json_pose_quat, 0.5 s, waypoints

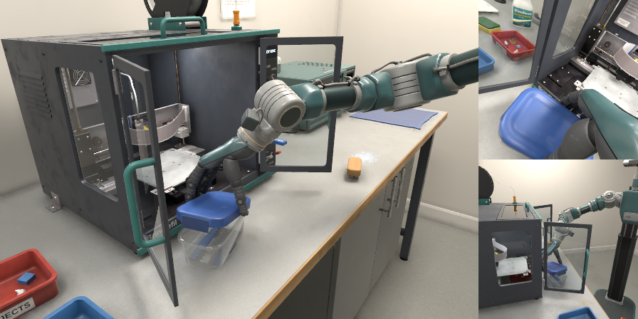R 619 -314 89, 12 25 -96, 90 -44 -1, 94, tips 15 -10 124, 21 99 125, 4 99 125, -13 100 122, -28 94 107. Camera 623 263 427, -8 -92 -39, -99 10 -2
{"arm": {"position": [0.619, -0.314, 0.089], "rotation": [0.076, -0.842, -0.521, -0.116], "gripper": 0.094, "thumb": [0.015, -0.010, 0.124], "index": [0.021, 0.099, 0.125], "middle": [0.004, 0.099, 0.125], "ring": [-0.013, 0.100, 0.122], "little": [-0.028, 0.094, 0.107]}}

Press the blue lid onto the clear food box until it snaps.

{"arm": {"position": [0.625, -0.302, 0.081], "rotation": [0.058, -0.846, -0.524, -0.086], "gripper": 0.079, "thumb": [0.015, 0.023, 0.128], "index": [0.021, 0.081, 0.127], "middle": [0.004, 0.088, 0.125], "ring": [-0.012, 0.095, 0.123]}}
